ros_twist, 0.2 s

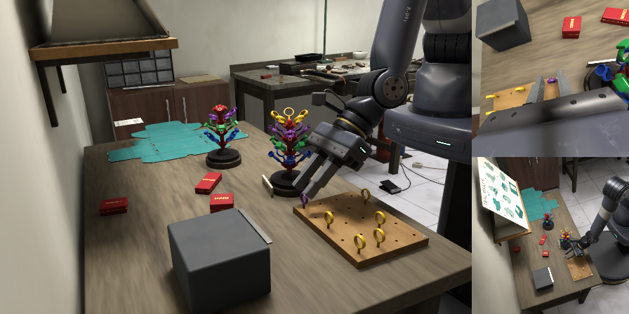R 551 81 857, 70 -7 -71, -10 -100 0, 27. Base. Camera 918 552 1151, -41 -84 -36, -89 46 -6

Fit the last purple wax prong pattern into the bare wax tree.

twist: {linear: {x: 0.001, y: 0.001, z: -0.043}, angular: {x: 0.00, y: 0.00, z: 0.00}}
gripper: {position: 0.027}
cmd_vel: {linear: {x: 0.000, y: 0.000}, angular: {z: 0.00}}
